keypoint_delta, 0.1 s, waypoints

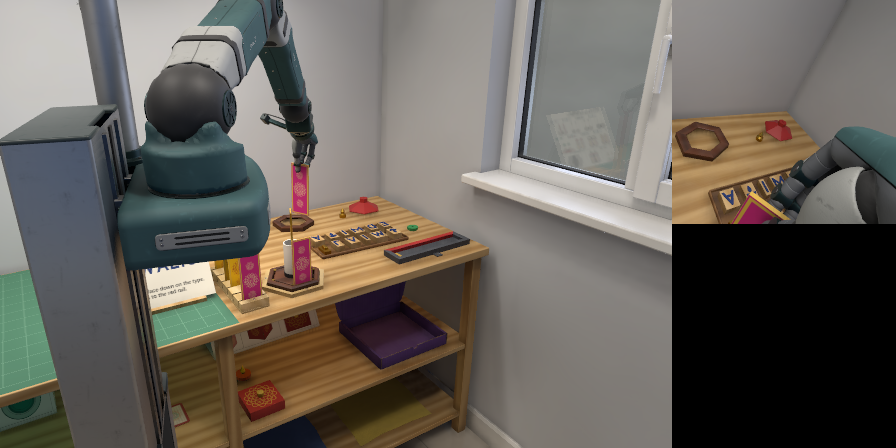R -107 393 1439, -22 96 16, 46 -5 89, 0, tips 16 39 124, 22 53 125, 5 52 125. Base. Camera 729, -1 37 93, 100 1 0

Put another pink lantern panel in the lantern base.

R504537504493500487495501497t500514495i499491496m499494497 B500500500
